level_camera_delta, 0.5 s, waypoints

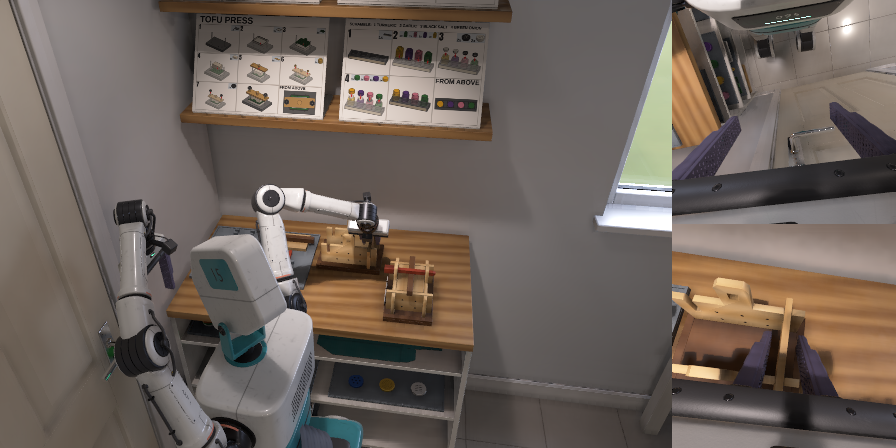R 105 1149 1531, 10 81 58, 98 0 -18, 36. L -449 927 992, 0 100 0, -24 0 -97, 128. Base. Camera 1242, -1 58 82, 100 1 0

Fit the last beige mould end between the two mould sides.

R408441500500464500500 L500500500 B500500500
